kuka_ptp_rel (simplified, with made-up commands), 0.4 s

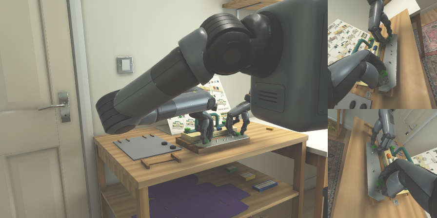R joints 79 61 -96 106 100 -28 -20, 557 -85 48, 0 0 -100, 33 94 0, 17, tips 16 30 123, 25 64 125, 6 61 123, -14 43 57. L joints 30 55 -52 122 42 -56 24, 512 81 48, 0 0 -100, -72 69 0, 20, tips 17 -29 123, 25 -66 124, 6 -66 124, -13 -40 66. Torso joints 677. Base. Camera -394 467 356, 96 -23 -18, -24 -97 -4

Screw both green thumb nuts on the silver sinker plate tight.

R: PTP_REL {A1 0.12, A2 0.15, A3 0.00, A4 0.20, A5 -0.04, A6 -0.04, A7 0.12}
R: GRIP(1.7)
R: SET_thumb({thumb_x 0.0, thumb_y -1.1, thumb_z 0.1})
R: SET_index({index_x 0.0, index_y 1.0, index_z 0.3})
R: SET_middle({middle_x 0.0, middle_y 1.0, middle_z 0.2})
L: PTP_REL {A1 9.33, A2 2.50, A3 -1.37, A4 -6.94, A5 33.55, A6 2.11, A7 -42.15}
L: GRIP(1.8)
L: SET_thumb({thumb_x 1.5, thumb_y -18.1, thumb_z -8.6})
L: SET_index({index_x -0.7, index_y 10.5, index_z -3.7})
L: SET_middle({middle_x 0.0, middle_y 9.7, middle_z -3.8})
L: SET_ring({ring_x 0.2, ring_y 0.1, ring_z -4.8})
SET_torso({t1 -1.0})
